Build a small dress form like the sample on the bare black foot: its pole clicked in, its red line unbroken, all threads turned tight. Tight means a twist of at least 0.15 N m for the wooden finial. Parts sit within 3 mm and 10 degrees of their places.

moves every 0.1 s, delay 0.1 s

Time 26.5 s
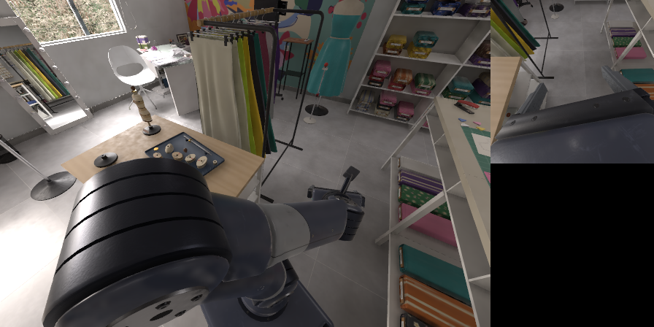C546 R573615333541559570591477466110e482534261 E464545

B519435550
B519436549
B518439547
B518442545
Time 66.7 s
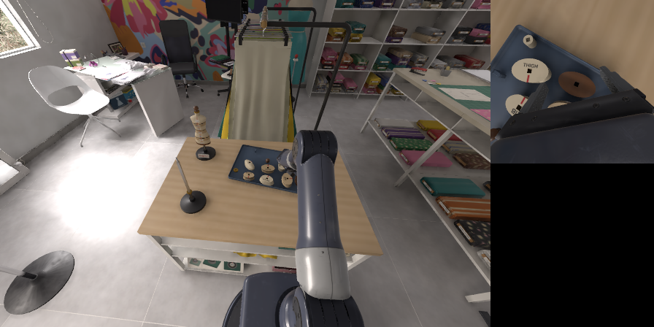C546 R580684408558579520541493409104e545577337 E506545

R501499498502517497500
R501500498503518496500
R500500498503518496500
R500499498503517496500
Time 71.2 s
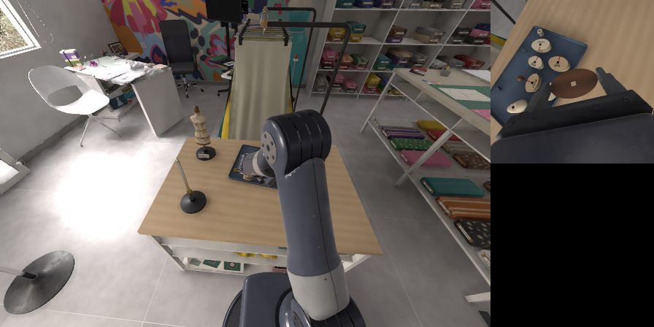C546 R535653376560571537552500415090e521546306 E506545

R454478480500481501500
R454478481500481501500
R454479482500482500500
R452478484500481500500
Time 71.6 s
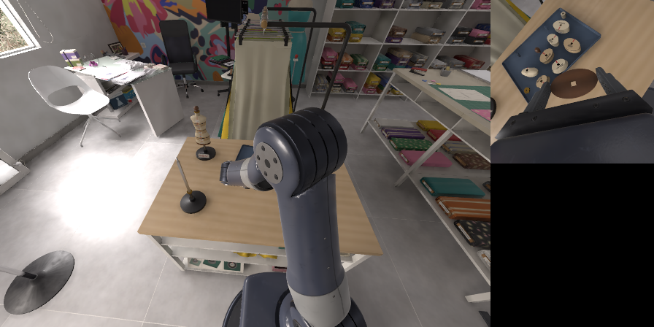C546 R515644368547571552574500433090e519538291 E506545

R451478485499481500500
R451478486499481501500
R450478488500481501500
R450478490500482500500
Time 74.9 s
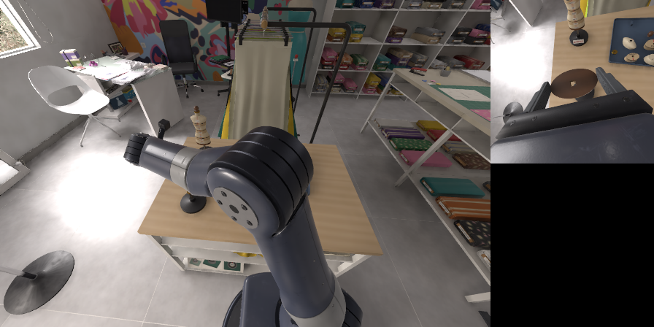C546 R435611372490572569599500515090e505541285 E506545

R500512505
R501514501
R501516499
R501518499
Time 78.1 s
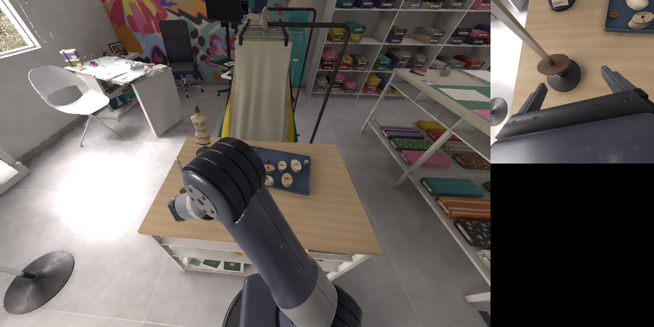C546 R457660361491574566599497516098e500547291 E506545

R550497518497501499500
R550498520498502499500
R550499522498502500500
R548499523499503501500
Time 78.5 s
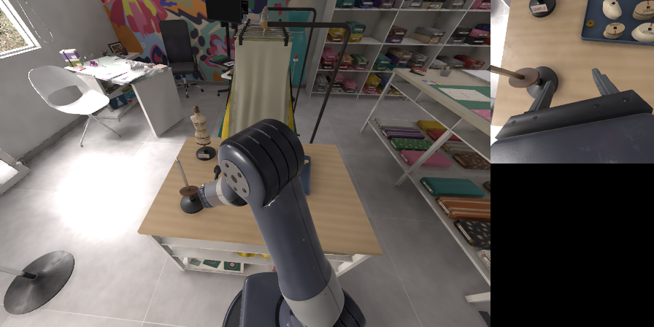C546 R476659368493577564599497515073e512543296 E506545

R547501523499503501500
R547501525499503501500
R547502525499503501500
R547502526500503501500
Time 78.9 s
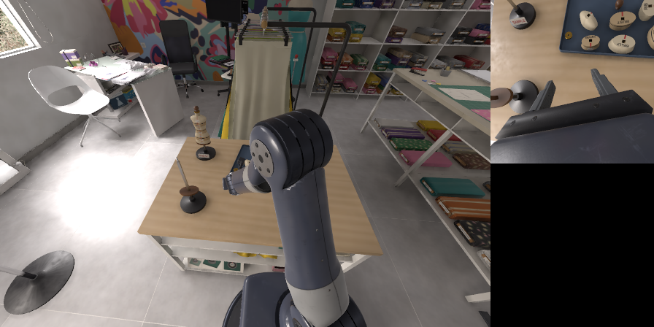C546 R499660381494578562599499510073e522543302 E506545

R546503526500503501500
R546503527500502502500
R545503527501501502500
R545504527501501501500
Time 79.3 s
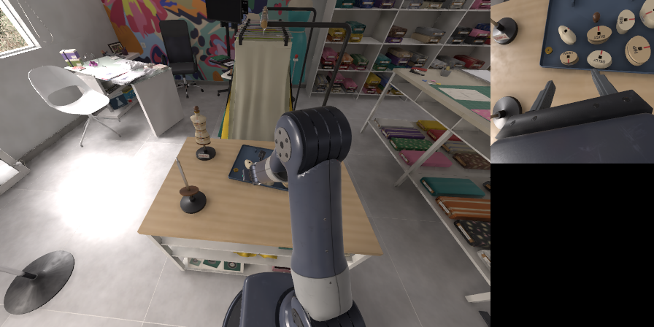C546 R517661391494578563600502507073e532546310 E506545

R544504528502501501500
R543505528
R544506528502500501500
R544507529502499501500
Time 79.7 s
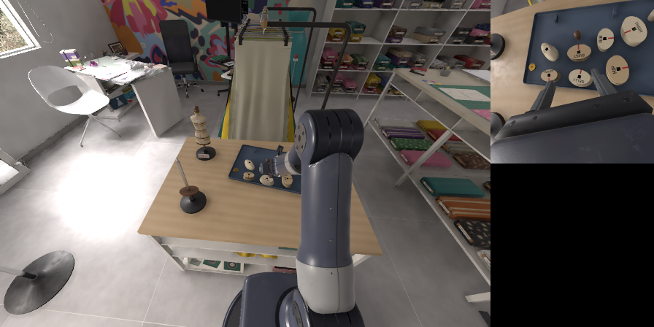C546 R536664404493576565600503507073e543552318 E506545

R544507529502499500500
R543509529502498500500
R542510528503497500500
R542512529504497499500
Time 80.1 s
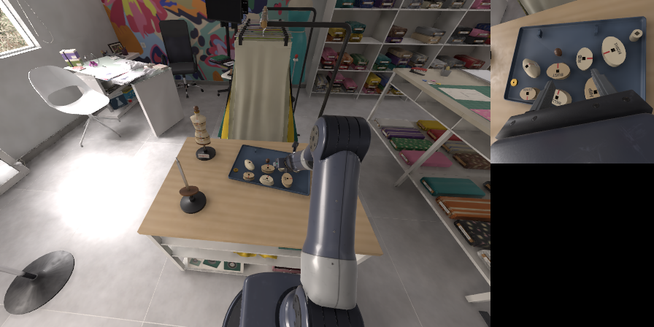C546 R557669418491574567599503511073e554561326 E506545

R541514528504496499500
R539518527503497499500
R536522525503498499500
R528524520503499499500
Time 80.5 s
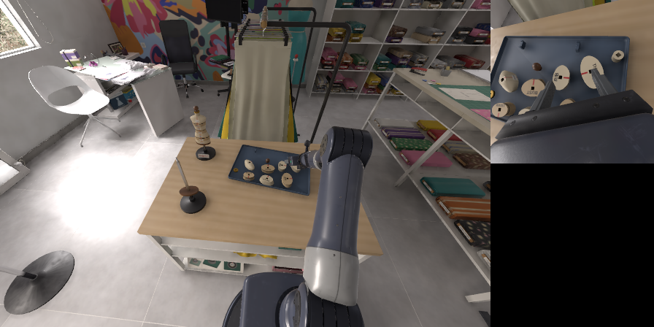C546 R573676429489571569599501515073e565575333 E506545

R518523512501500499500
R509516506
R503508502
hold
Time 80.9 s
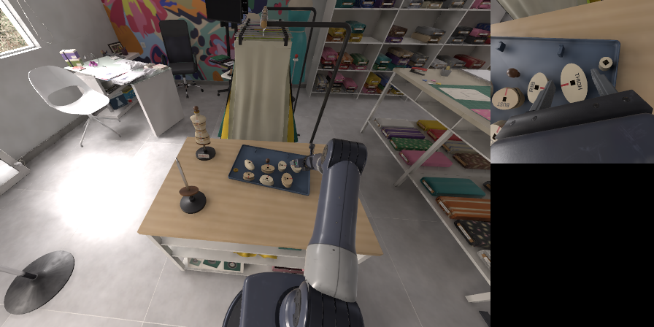C546 R580686434489571570599500516073e568584336 E506545

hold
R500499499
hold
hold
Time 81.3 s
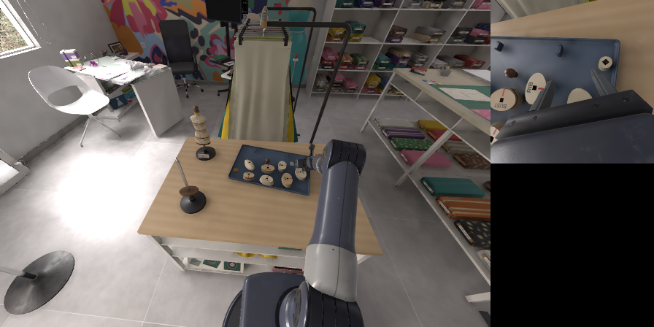C546 R580686434489571570599500515073e568584336 E506545

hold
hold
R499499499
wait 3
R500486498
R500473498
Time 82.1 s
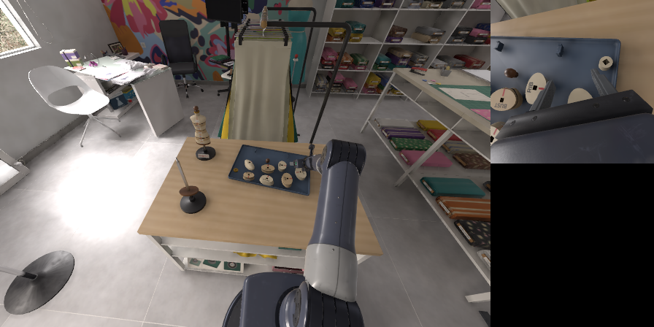C546 R579683434489571570599500515073e568582336 E506545

R500470499
R500476499
R500486499
R500494500
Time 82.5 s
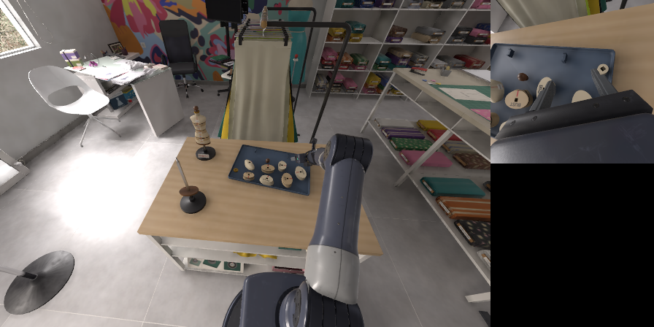C546 R579674434489571570599500515073e567576333 E506545

R500498500
hold
hold
hold
R503503489500500500497
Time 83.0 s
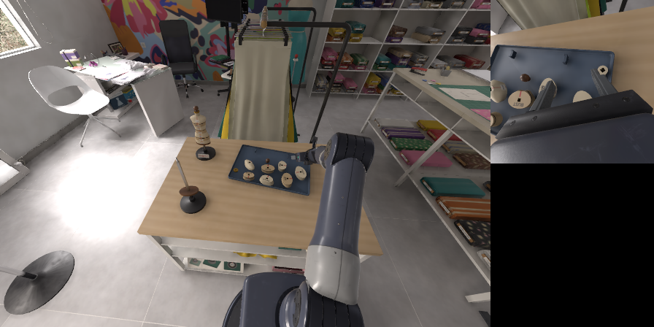C546 R579673434489571570599500515073e567576333 E506545

R505508479500500500497
R506514472
R506520471500499500500
R505521478
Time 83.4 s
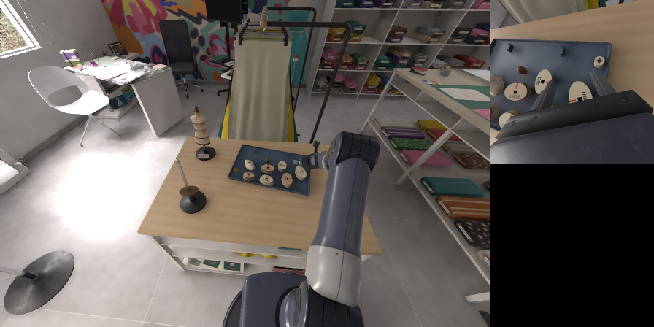C546 R581678425489571570599500516070e570574331 E506545

R503520487
R501513494500499500500
R500504497
hold
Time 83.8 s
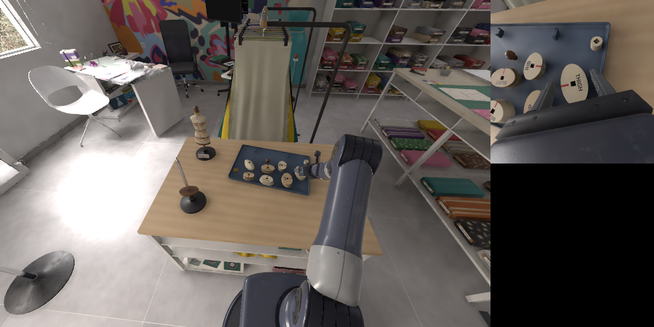C546 R583685420488571570599500517070e571576331 E506545

R500499499
hold
hold
hold
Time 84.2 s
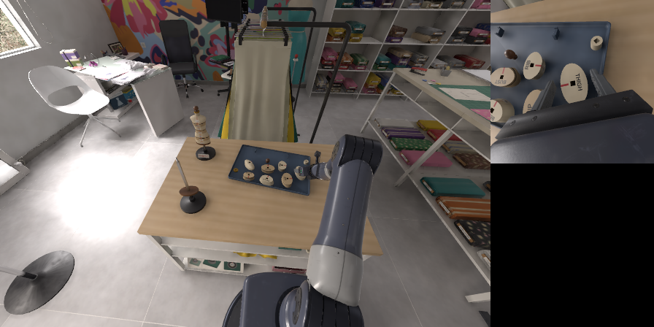C546 R583685420488571570599500517070e571576332 E506545

R499506501500502500500
R498513502500504500500
R498516501500503500500
R499515500
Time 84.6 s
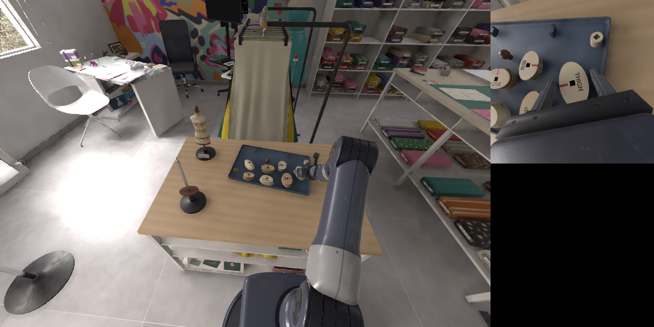C546 R582690421491571570599500513070e571580334 E506545

R499510500
R500503500
R500500499
hold
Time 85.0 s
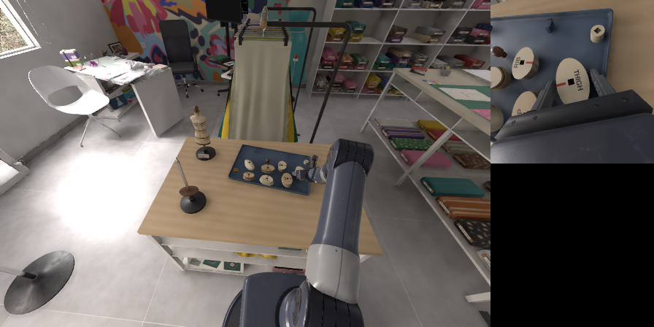C546 R582693421491571570599500513070e571582335 E506545

hold
hold
R500499499500500500460
R500499499500501500460
R500499499500500500460
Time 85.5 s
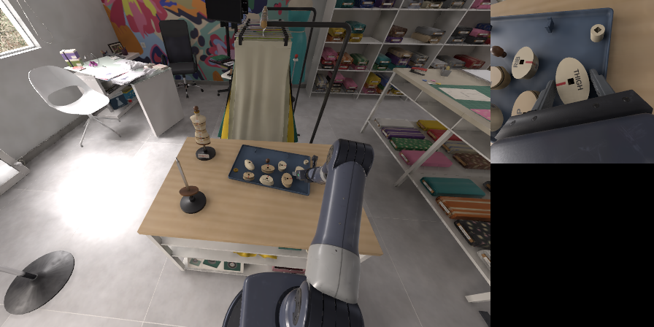C546 R582693421491571570599500512058e571582335 E506545

R500499499500500500460
R500499500500500500490
R500499500500500500490
R500493499500500500490
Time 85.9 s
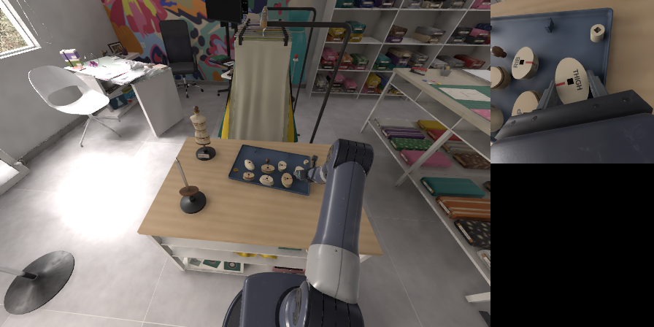C546 R582693421491571570599500513055e571582335 E506545

R500480499
R496468498
R488461495
R477460492500496500500
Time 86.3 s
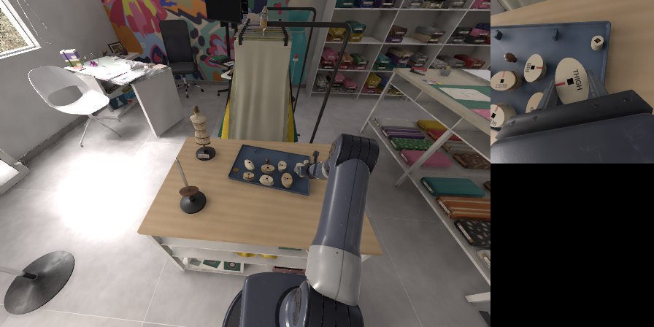C546 R580681420491571570599500513055e568573330 E506545

R466463488500491500500
R460468486500486500500
R457470486500483500500
R455471486500482501500
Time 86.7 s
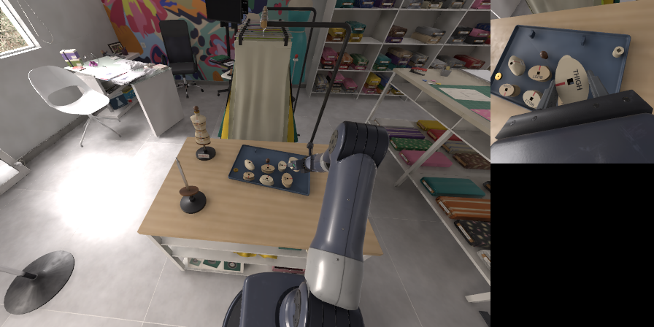C546 R560665414476571566594500534055e561560323 E506545

R455472485500482501500
R454473484500481500500
R454474484500482500500
R454474483500482501500
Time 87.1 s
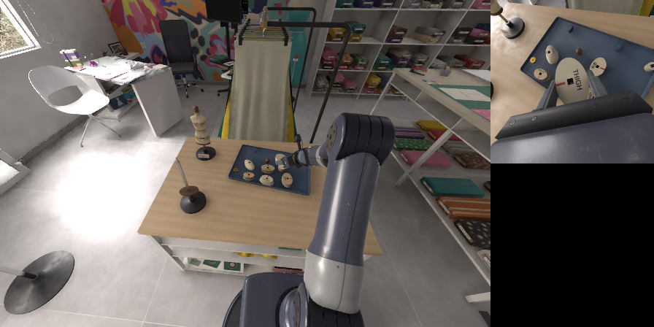C546 R543655409461571559583499556055e554552317 E506545

R454474483500481501500
R454475483500481500500
R454475483500482500500
R454475483500482501500
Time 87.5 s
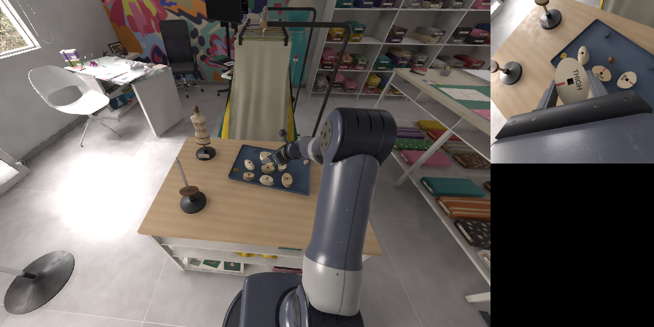C546 R520642400445571544562500578055e548546311 E506545

R454476483500481501500
R455476483500482501500
R455476482500482500500
R455476483500482500500
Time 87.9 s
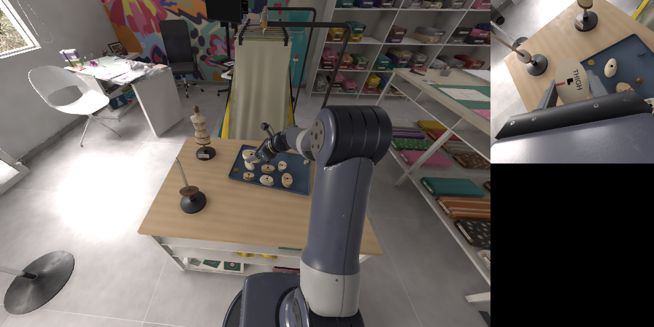C546 R502633394436571529541500591055e541543307 E506545

R455477483500482501500
R455477482500481501500
R456477482500482501500
R456476482500482501500
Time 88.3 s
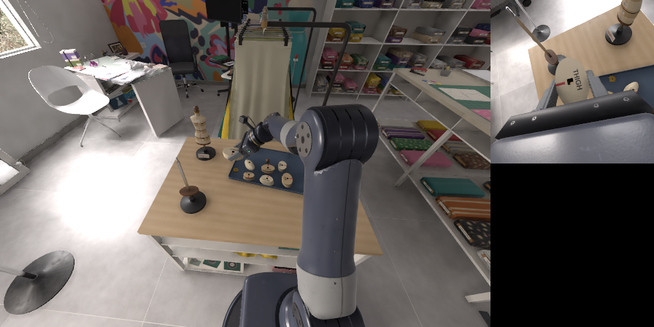C546 R482624386430571510514500599055e535543306 E506545

R457477482500482500500
R457478483500484500500
R458478484500487501500
R463480485500491501500
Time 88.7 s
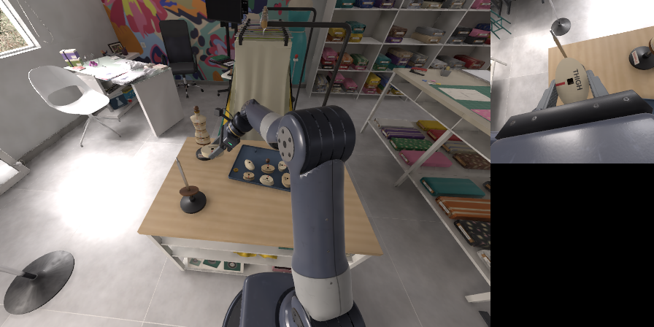C546 R460613378430571492489500599055e527544306 E506545

R472485489
R483490493500499500500
R493495497
R499498499
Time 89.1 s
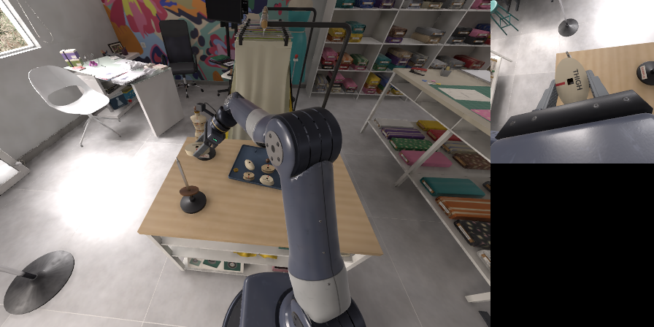C546 R453610376431571491486500599055e524545306 E506545

R500499499500500501500
hold
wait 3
R502499499
hold
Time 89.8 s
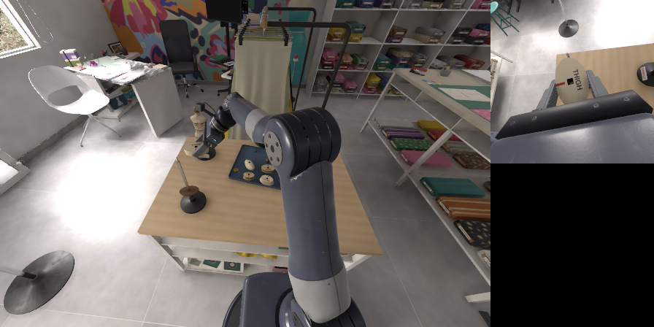C546 R453610376430571490486500599055e524545306 E506545

R502498499
hold
R502499499
hold
R499499499
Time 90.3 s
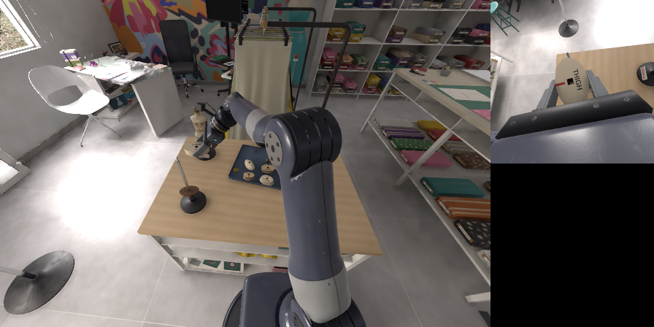C546 R454610376430571490486500599055e524545306 E506545

R489499497
R477499496
R469500495500501500500
R466502494
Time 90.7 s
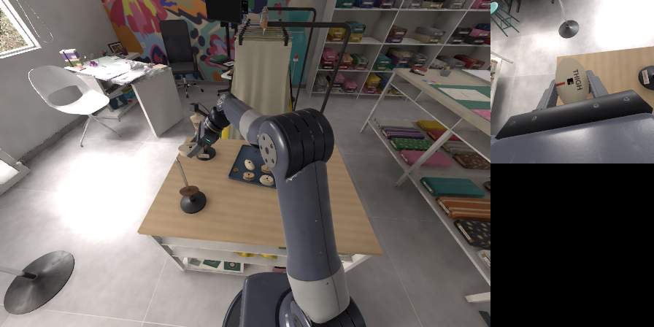C546 R442610374430571491487500599055e520546306 E506545

R468504494
R473507495
R485509497
R495512498
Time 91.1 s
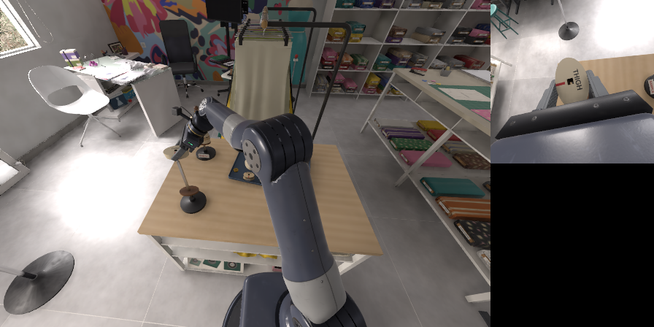C546 R433613373430571491487500599055e514549307 E506545

R501512499
R501513499
R501515499
R501518499
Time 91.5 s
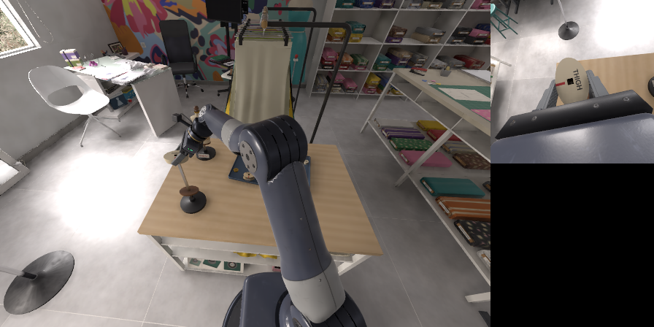C546 R432620373430571491487500599055e513550309 E506545

R502525499
R502532499
R501539499
R501542499
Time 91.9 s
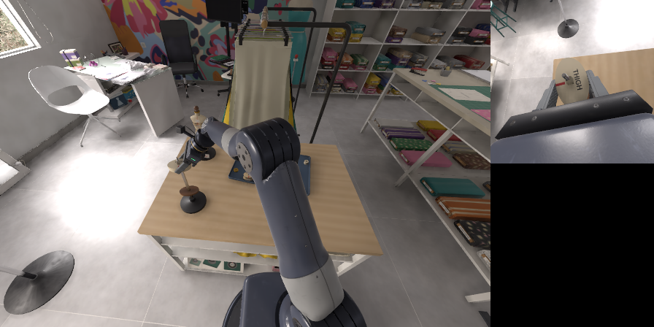C546 R432634373430571491487500599055e511555312 E506545

R502544499
R501544499
R501544499
R501542499
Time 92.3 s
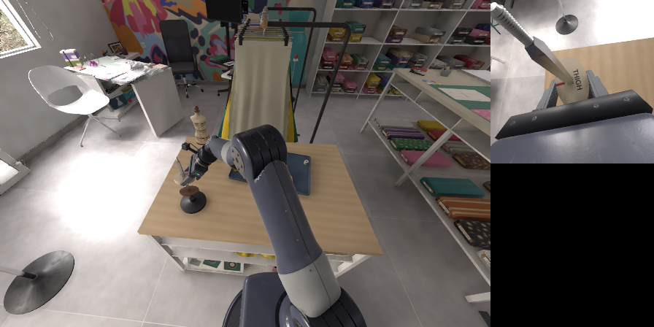C546 R432657373430571491487500599055e507563319 E506545

R501535499
R502526499
R502518499
R501513499
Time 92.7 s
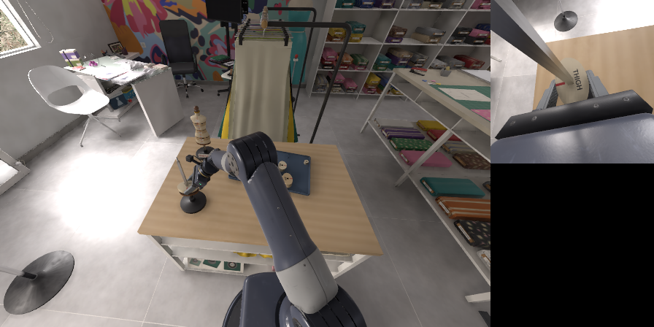C546 R433667373430571491487500599055e505570323 E506545

R501506499
R502503499
hold
hold
R502503499500500499518
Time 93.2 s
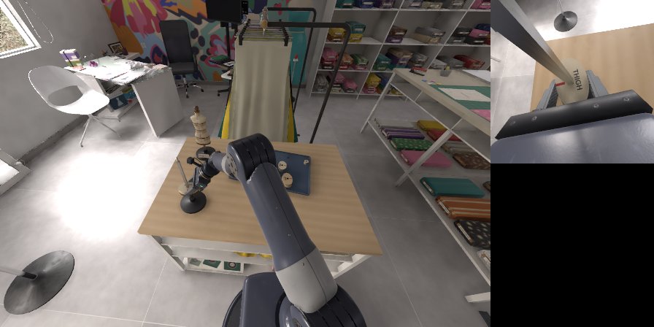C546 R432668373430570491487500599055e505570324 E506545

hold
hold
hold
R507494500
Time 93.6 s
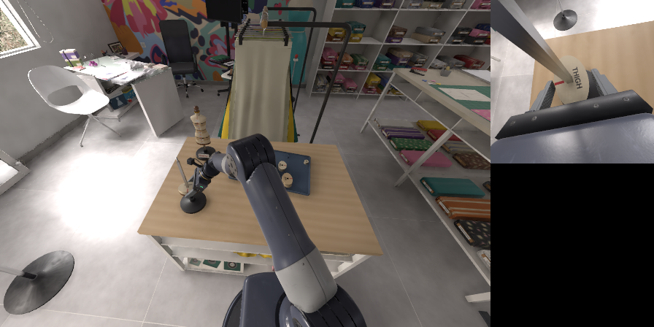C546 R433669373430571491487500599073e505571323 E506545

R517490501
R530486503
R540483505
R547485508
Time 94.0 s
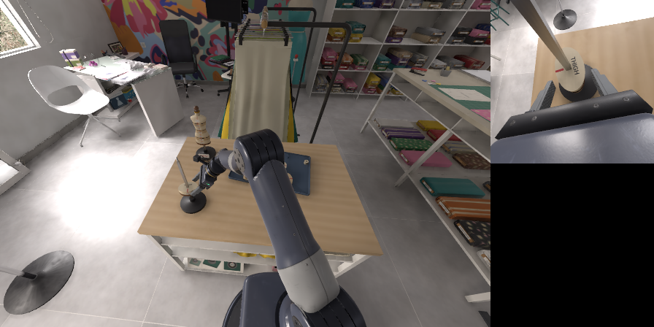C546 R445664374430571491487500599073e512565323 E506545

R550492510500501500500
R551498511500502500530
R551501512
R550502512500502500500
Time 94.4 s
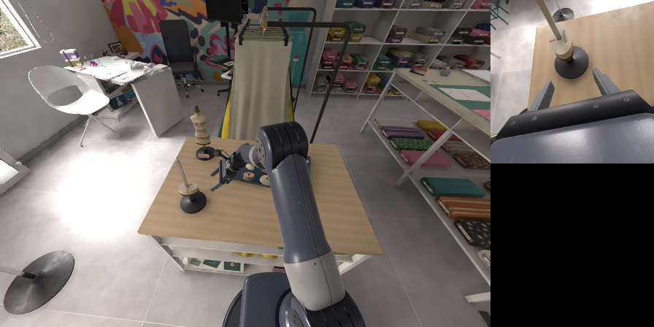C546 R469663381430571493490500599091e524562325 E506545

R550503513
R551504513500502499500
R550506513500502499500
R550506513500502500500
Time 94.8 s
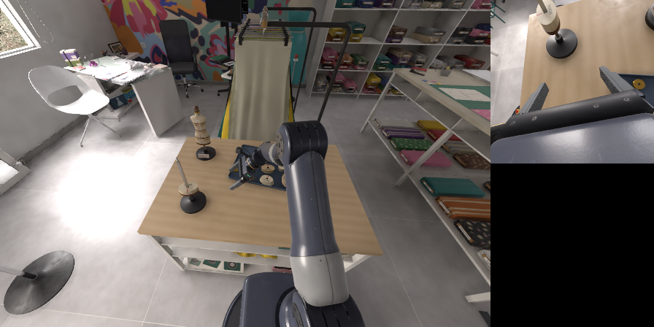C546 R489665386430571495493500600103e536564329 E506545

R550506514500502500500
R550507513500502500500
R549508513500502500500
R550509513500502500500
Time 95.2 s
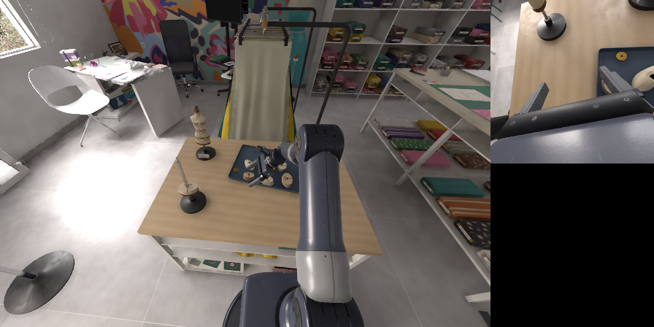C546 R511668392430571497496500600103e548569332 E506545

R549509513500502500500
R549510513500503499500
R548510514
R548511514500502500500
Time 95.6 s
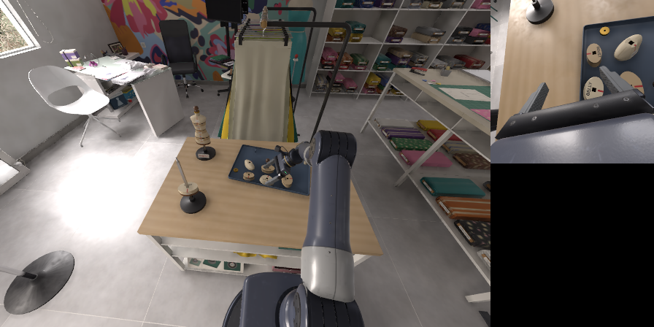C546 R535673400430571499499500600103e560577335 E506545

R548513513500502500500
R547516513500502500500
R544517513500502500500
R537518510
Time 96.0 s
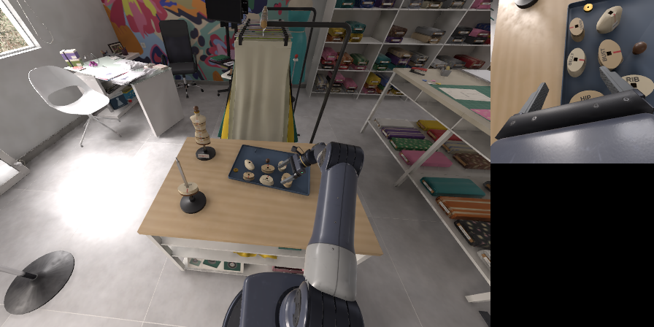C546 R555681406430571501502501600103e571591338 E506545

R525518506501501499500
R513513504
R505506501
R501502500
